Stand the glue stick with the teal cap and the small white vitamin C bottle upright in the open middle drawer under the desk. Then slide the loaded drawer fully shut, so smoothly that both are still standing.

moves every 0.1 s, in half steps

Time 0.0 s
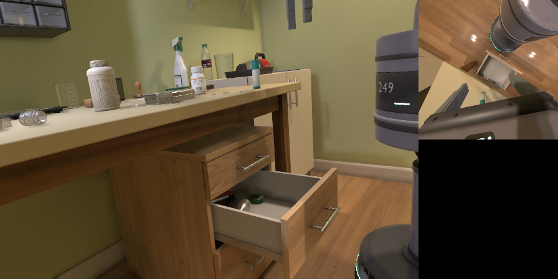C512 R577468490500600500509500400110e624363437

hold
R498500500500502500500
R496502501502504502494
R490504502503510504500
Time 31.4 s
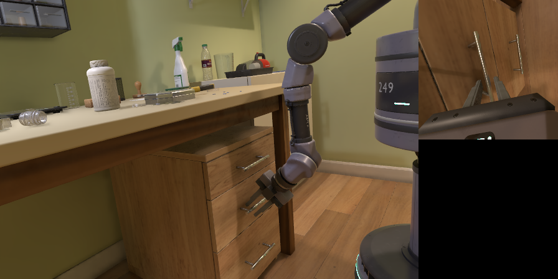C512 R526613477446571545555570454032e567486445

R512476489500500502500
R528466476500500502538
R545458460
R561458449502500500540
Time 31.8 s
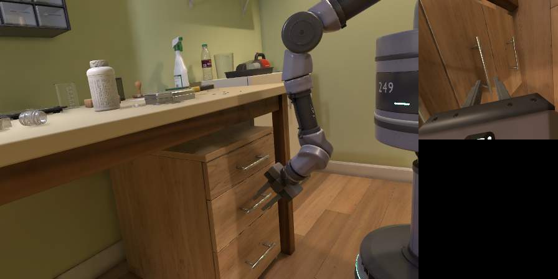C512 R533605471446571545554571454044e563479443

R563462449502500500540
R556470454500500500540
R540478465500500500537
R526486478
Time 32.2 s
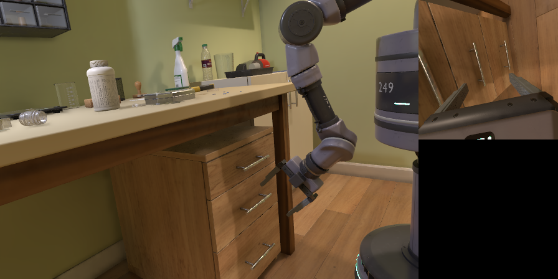C512 R544599462446571545554571455110e559475436

R514494489
R507498494
hold
R500500500
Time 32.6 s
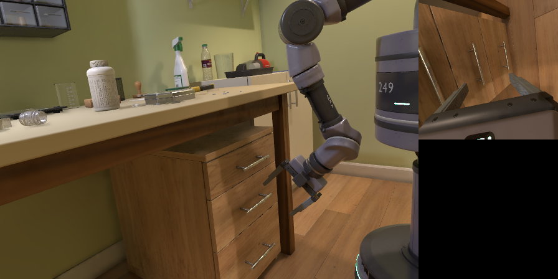C512 R545599461446571545554571455110e559474434

hold
hold
hold
hold
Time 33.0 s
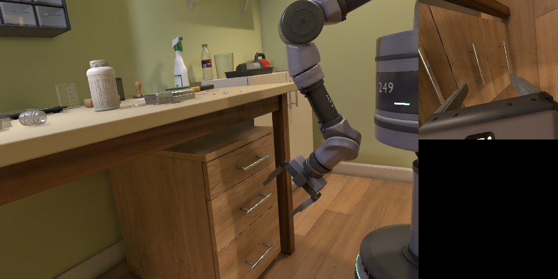C512 R545599461446571545554571455110e559474434

hold
hold
hold
hold
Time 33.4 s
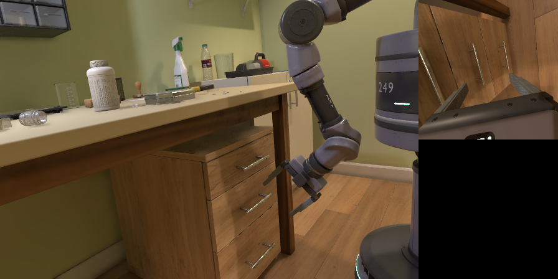C512 R545599461446571545554571455110e559474434

done
